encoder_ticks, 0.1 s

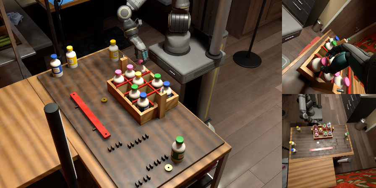R joints -49 -4 -55 127 37 65 -114, 344 70 153, 0 0 -100, 0 100 0, 36, tips 13 15 104, 20 63 105, 5 63 105. Torso joints 523. Base. Camera 992 979 977, -43 -59 -68, -81 58 0
1486,1997,1420,3490,2471,2789,747,36,13,15,104,20,63,105,5,63,105,523,0,0,2048

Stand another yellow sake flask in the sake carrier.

1522,2005,1390,3412,2460,2844,795,36,13,14,104,20,63,105,5,63,105,523,0,0,2048
